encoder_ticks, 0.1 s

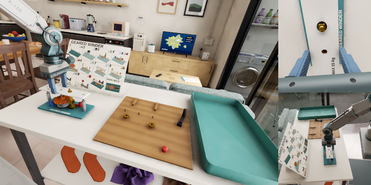R joints -66 37 -50 114 39 48 73, 466 213 104, 0 0 -100, -98 -20 0, 56. Torso joints 525. Camera 100 -329 406, 82 33 -46, 42 -90 10
1294,2474,1480,3340,2493,2589,2876,56,525

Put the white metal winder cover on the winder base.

1299,2479,1487,3341,2499,2582,2872,44,525
